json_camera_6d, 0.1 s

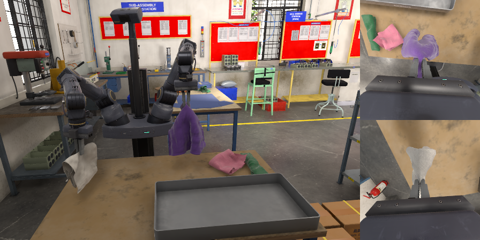R -435 139 1012, -3 96 27, 99 7 -13, 4. L 32 -80 1174, 3 95 32, -100 6 -8, 9. Base. Camera 665, -3 -95 -32
{"right": {"position": [-0.435, 0.139, 1.012], "rotation": [0.143, -0.266, 0.953, 0.989, 0.071, -0.129], "gripper": 0.004}, "left": {"position": [0.032, -0.080, 1.174], "rotation": [0.091, 0.318, -0.944, -0.995, 0.059, -0.076], "gripper": 0.009}, "base": [0.000, 0.000, 0.000]}

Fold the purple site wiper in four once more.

{"right": {"position": [-0.438, 0.142, 1.010], "rotation": [0.038, -0.262, 0.964, 0.998, 0.056, -0.024], "gripper": 0.000}, "left": {"position": [0.047, -0.090, 1.187], "rotation": [0.091, 0.319, -0.943, -0.995, 0.060, -0.075], "gripper": 0.005}, "base": [0.000, 0.000, 0.000]}
